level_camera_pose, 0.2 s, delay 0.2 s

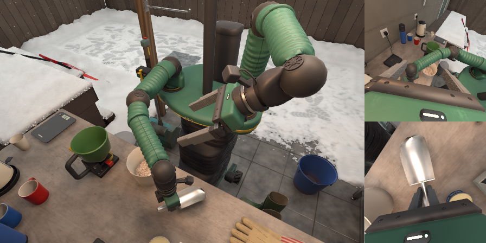R -90 802 319, 0 100 0, 41 0 -91, 18. L -3 367 353, -75 62 22, 26 -3 97, 110. Base. Camera 1750, -4 71 70, 100 6 0
R477701330500600500541500409018 L499592338425562522526497597110 B500500500

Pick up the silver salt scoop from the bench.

R481701330500600501492501400000
